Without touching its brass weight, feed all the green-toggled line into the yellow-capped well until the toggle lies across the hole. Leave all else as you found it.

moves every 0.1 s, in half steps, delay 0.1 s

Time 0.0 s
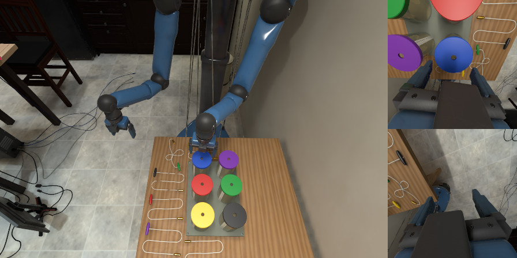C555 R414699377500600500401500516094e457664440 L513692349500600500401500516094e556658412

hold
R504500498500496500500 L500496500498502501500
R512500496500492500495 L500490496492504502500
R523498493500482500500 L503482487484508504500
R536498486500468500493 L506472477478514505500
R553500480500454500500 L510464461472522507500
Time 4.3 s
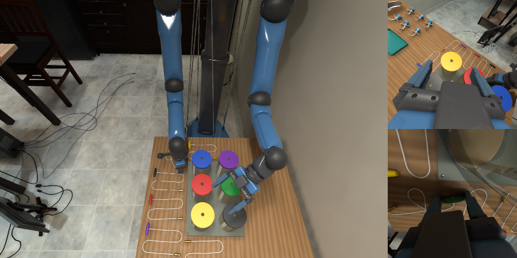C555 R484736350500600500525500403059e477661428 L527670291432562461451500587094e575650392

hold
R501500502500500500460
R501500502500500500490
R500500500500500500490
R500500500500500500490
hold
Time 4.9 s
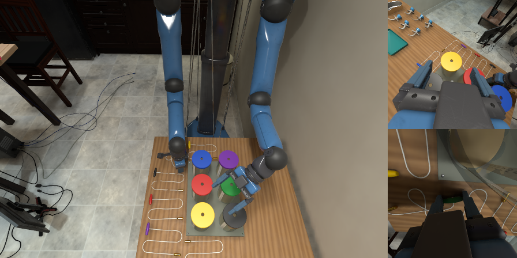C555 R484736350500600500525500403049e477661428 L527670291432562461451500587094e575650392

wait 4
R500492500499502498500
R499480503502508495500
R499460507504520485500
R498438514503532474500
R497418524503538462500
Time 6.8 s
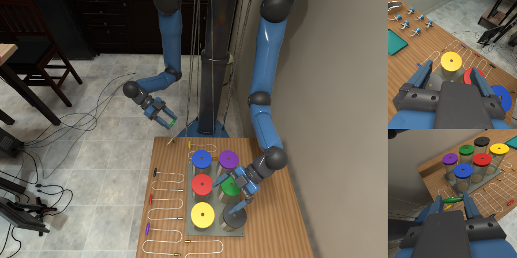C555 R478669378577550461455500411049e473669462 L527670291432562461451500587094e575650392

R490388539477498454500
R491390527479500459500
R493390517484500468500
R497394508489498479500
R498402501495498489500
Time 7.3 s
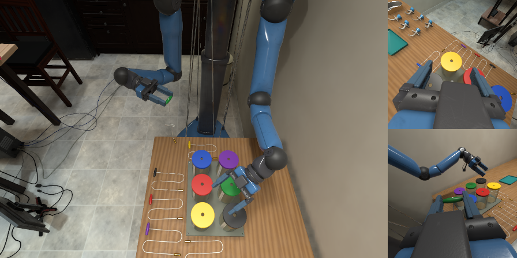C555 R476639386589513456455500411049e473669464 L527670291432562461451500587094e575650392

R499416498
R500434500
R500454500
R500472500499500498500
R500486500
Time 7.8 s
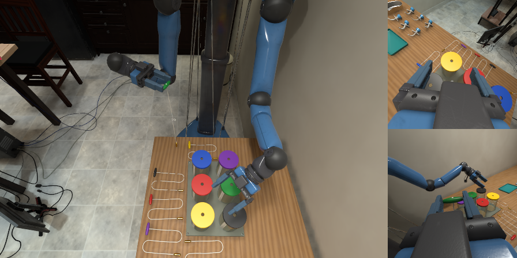C555 R476621386589510456456500410049e465668455 L527670291432562461451500587094e575650392

hold
hold
hold
hold
hold
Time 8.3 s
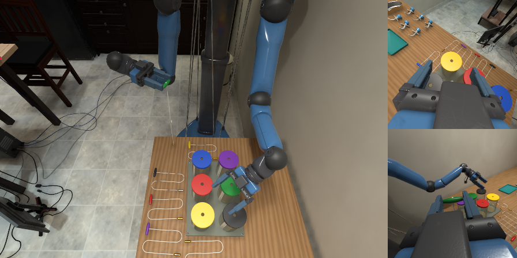C555 R476620386589509456456500410049e464668455 L527670291432562461451500587094e575650392

hold
hold
hold
hold
hold
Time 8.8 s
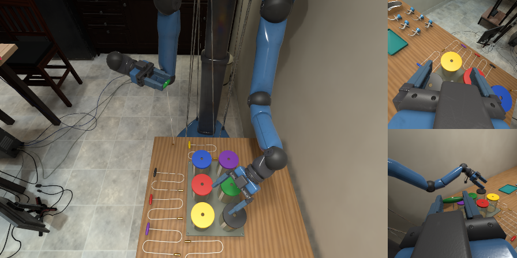C555 R476620386589509456456500410049e465668455 L527670291432562461451500587094e575650392

hold
hold
hold
hold
hold
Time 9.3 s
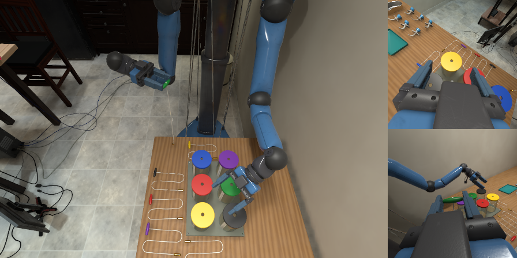C555 R476620386589509456456500410049e465668455 L527670291432562461451500587094e575650392

hold
hold
hold
hold
hold
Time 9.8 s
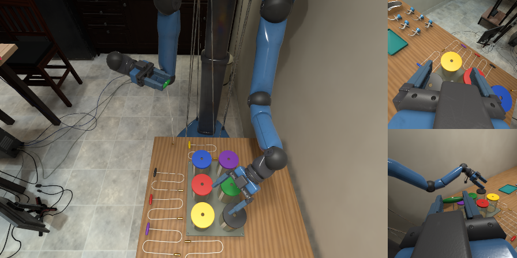C555 R476620386589509456456500410049e464668455 L527670291432562461451500587094e575650392

hold
hold
hold
hold
hold
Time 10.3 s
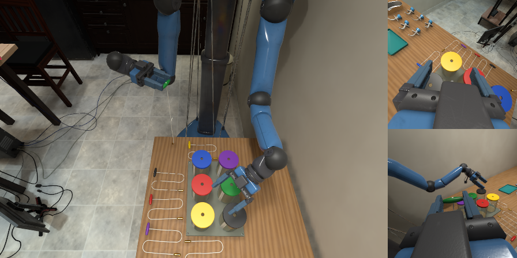C555 R476620386589509456456500410049e464668455 L527670291432562461451500587094e575650392

hold
hold
hold
hold
hold
hold
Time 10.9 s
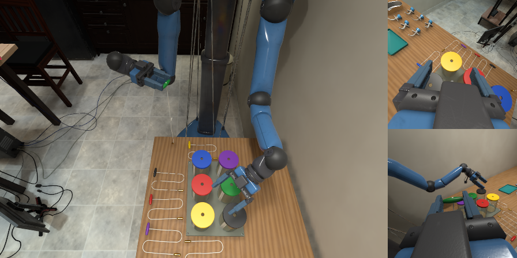C555 R476620386589509456456500410049e465668455 L527670291432562461451500587094e575650392

hold
hold
hold
hold
hold
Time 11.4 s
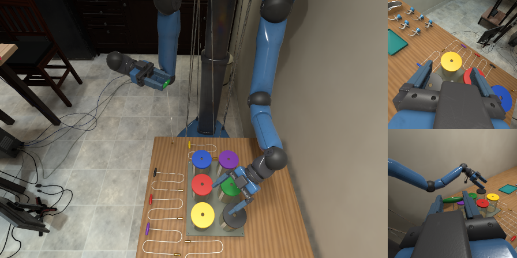C555 R476620386589509456456500410049e464668455 L527670291432562461451500587094e575650392

hold
hold
hold
hold
hold
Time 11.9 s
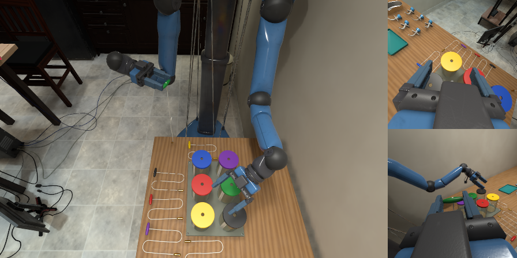C555 R476620386589509456456500410049e465668455 L527670291432562461451500587094e575650392

hold
hold
hold
hold
hold
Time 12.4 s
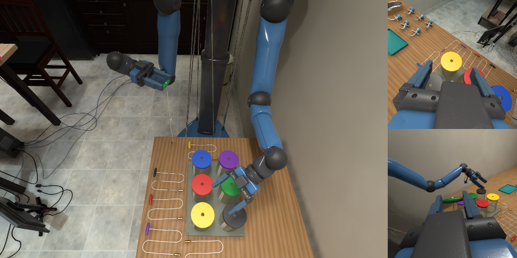C555 R476620386589509456456500410049e464668455 L527670291432562461451500587094e575650392

hold
hold
hold
hold
hold
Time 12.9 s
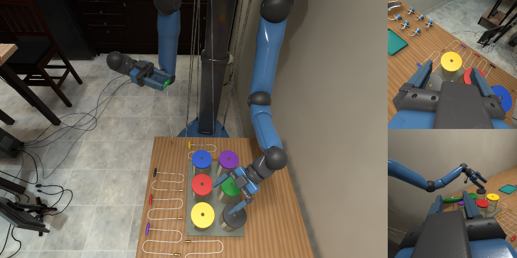C555 R476620386589509456456500410049e465668455 L527670291432562461451500587094e575650392

hold
hold
hold
hold
hold
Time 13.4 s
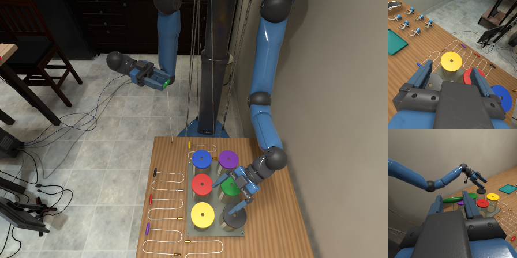C555 R476620386589509456456500410049e464668455 L527670291432562461451500587094e575650392

hold
hold
hold
hold
hold
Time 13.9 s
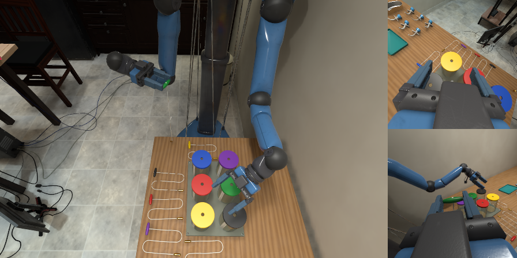C555 R476620386589509456456500410049e464668455 L527670291432562461451500587094e575650392

hold
hold
hold
hold
hold
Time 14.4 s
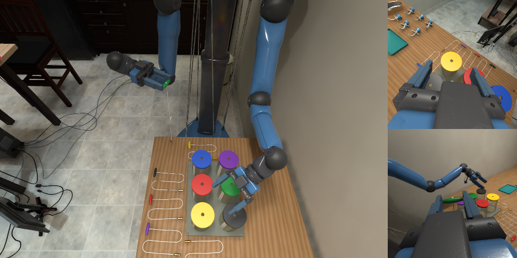C555 R476620386589509456456500410049e464668455 L527670291432562461451500587094e575650392

hold
hold
hold
hold
hold
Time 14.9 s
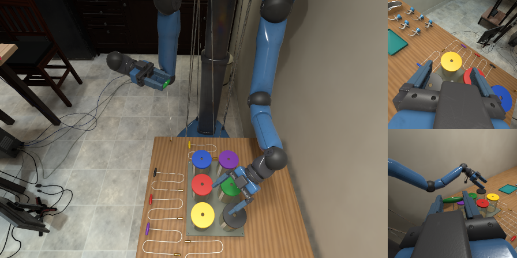C555 R476620386589509456456500410049e464668455 L527670291432562461451500587094e575650392

hold
hold
hold
hold
hold
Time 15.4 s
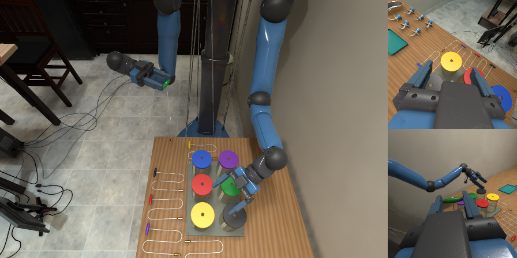C555 R476620386589509456456500410049e464668455 L527670291432562461451500587094e575650392

hold
hold
hold
hold
hold
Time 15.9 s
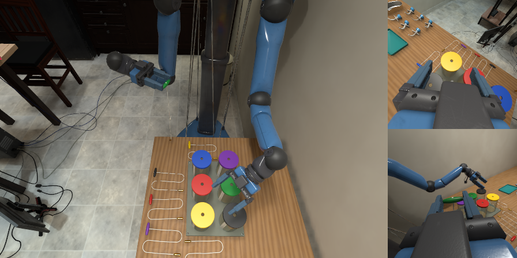C555 R476620386589509456456500410049e464668455 L527670291432562461451500587094e575650392

hold
hold
hold
hold
hold
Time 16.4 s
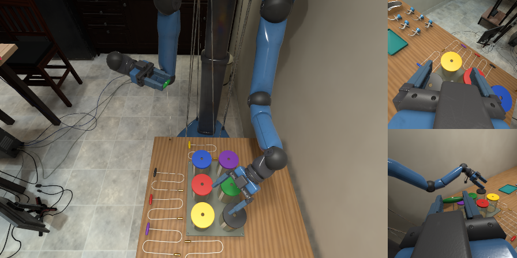C555 R476620386589509456456500410049e464668455 L527670291432562461451500587094e575650392

hold
hold
hold
hold
hold
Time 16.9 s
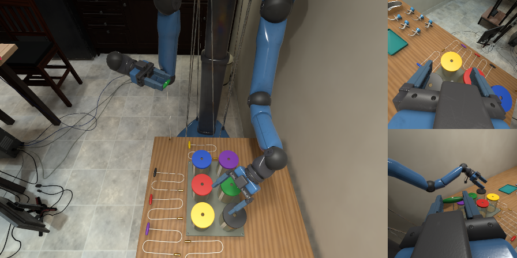C555 R476620386589509456456500410049e464668455 L527670291432562461451500587094e575650392

hold
hold
hold
hold
hold
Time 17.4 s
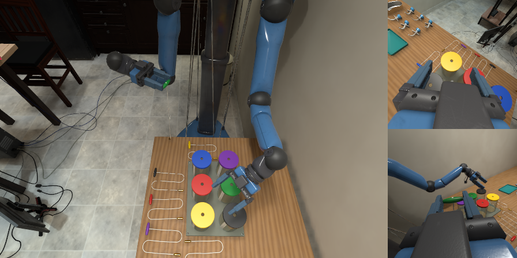C555 R476620386589509456456500410049e464668455 L527670291432562461451500587094e575650392

hold
hold
hold
hold
hold
hold
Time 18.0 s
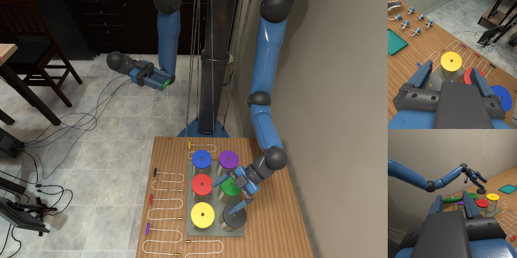C555 R476620386589509456456500410049e464668455 L527670291432562461451500587094e575650392

hold
hold
hold
hold
hold
hold
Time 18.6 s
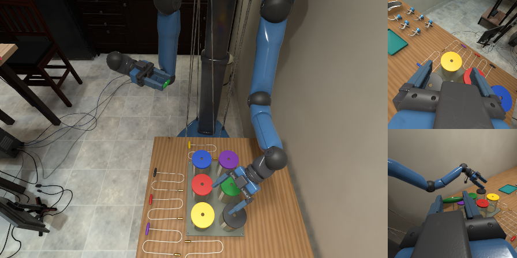C555 R476620386589509456456500410049e464668455 L527670291432562461451500587094e575650392

hold
hold
hold
hold
hold
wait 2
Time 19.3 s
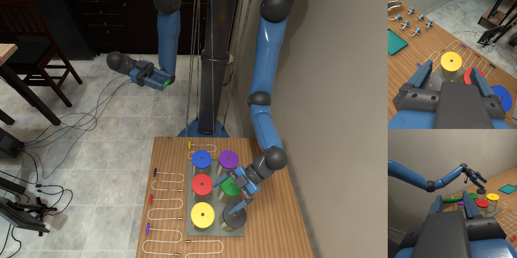C555 R476620386589509456456500410049e464668455 L527670291432562461451500587094e575650392

hold
hold
R498492501
R496484500
R496474500
R496464500
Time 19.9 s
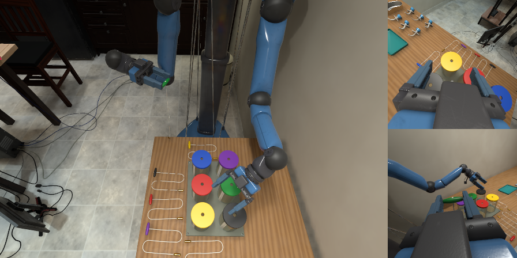C555 R475617386589509456456500410049e463667453 L527670291432562461451500587094e575650392

R496454500
R498446501
R500436500
R502426499
R502422499
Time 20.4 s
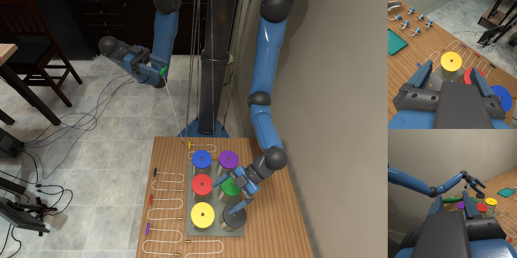C555 R474603386589509456456500410049e454664445 L527670291432562461451500587094e575650392

R502420495
R505420488
R508420480499502498500
R510420475
R511420470499504498500 L501500502
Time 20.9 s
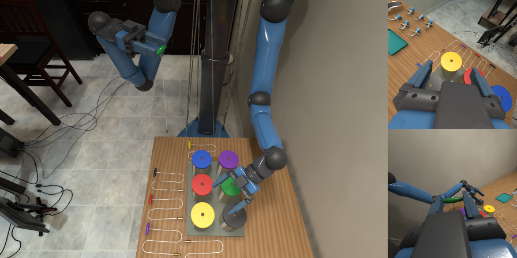C555 R476580382589509455455500411049e440653427 L527670291432562461451500587094e575650392

R514424461
R516428456500506500500
R519436448500508500500
R522446442499506498500
R523458435499506498500
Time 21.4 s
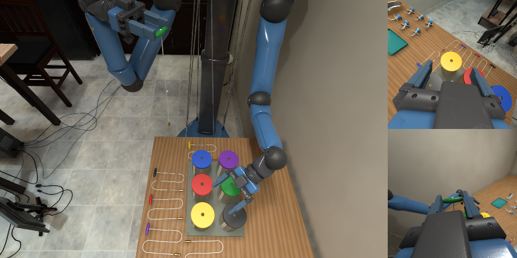C555 R480561370587509452451500413049e434636408 L527670291432562461451500587094e575650392

R525468429500510500500
R528480423500510500500
R529488416500510500500
R531494410500510500500
R532500408500510500500
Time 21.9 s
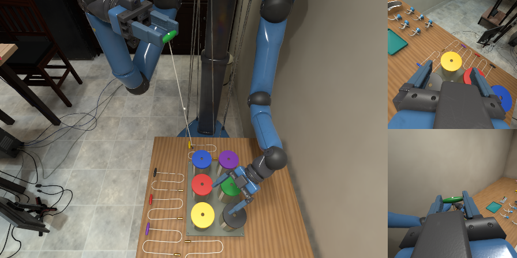C555 R488554348583509445445500416049e444628395 L527670291432562461451500587094e575650392

R532502408498510501500
R531502406498510501500
R533502405500512500500
R534502407500512500500
R531502410500510500500
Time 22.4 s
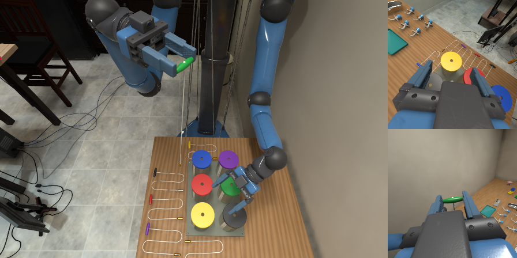C555 R498554322578509438438500421049e457623388 L527670291432562461451500587094e575650392

R528502414500510500500
R526502419500510500500
R526502427500510500500
R522502433500510500500
R520502438498510501500
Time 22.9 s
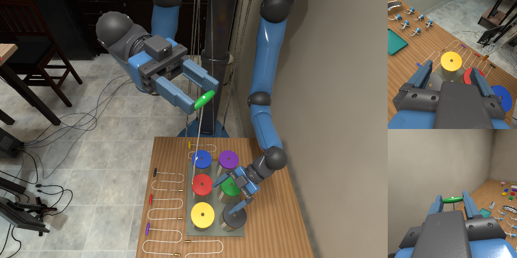C555 R506554300573509432432501427049e466617383 L527670291432562461451500587094e575650392

R516502447498508501500 L496500497
R515502454500508500500 L491504496500502500495
R511502461 L483508493
R510502466499506498500 L477510489500500500491
R506502472 L474512488
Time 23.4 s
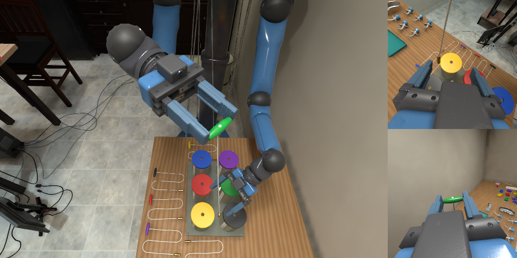C555 R511554287569509428428500431049e472611380 L525671290431562462452500587094e574649391

R505500479500504500500 L476510488500500500494
R505498488 L482508491
R504500494 L489504496
L496500500
hold
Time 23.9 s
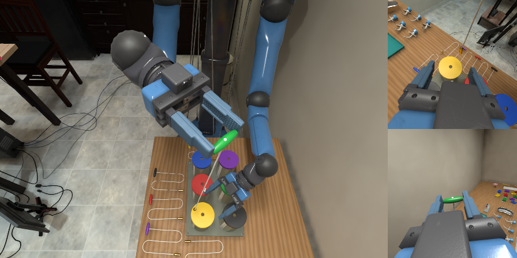C555 R512555281567509426426500433049e473608379 L519674287431562462452500587084e572646388

R501498502
L500500500
hold
hold
hold
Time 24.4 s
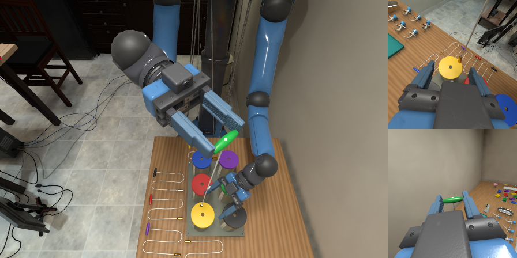C555 R512554282567509426426500433049e474608379 L519674287431562462451500587084e572646388

hold
hold
hold
hold
hold
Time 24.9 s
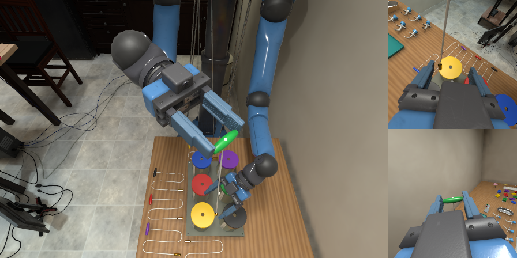C555 R512554282567509426426500433049e474608379 L519674287431562462451500587084e572646388

hold
hold
hold
hold
hold
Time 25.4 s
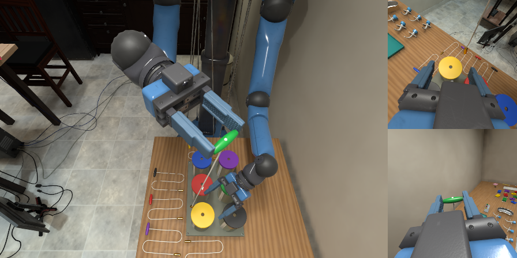C555 R512554282567509426426500433049e474608379 L519674287431562462451500587084e572646388

hold
hold
hold
hold
hold
